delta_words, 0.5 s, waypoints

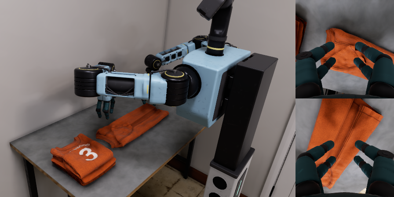R 60 637 1231, 1 100 0, 99 -1 -12, 39, tips 19 -28 131, 19 27 131, -19 28 132, -19 -27 131. L -154 633 1065, 0 100 0, 21 0 98, 39, tips 19 27 131, 19 -27 131, -19 -27 131, -19 27 131. Base. Camera 747, 3 45 89, 100 -8 0

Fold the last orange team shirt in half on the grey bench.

R right 4 up 2 near 3 tipaway 0 open 1t500501500i500501500m500501500r500500500 L right 3 up 3 near 3 tipaway 0 close 1t500500500i500500500m500501500r500500500 B535506502
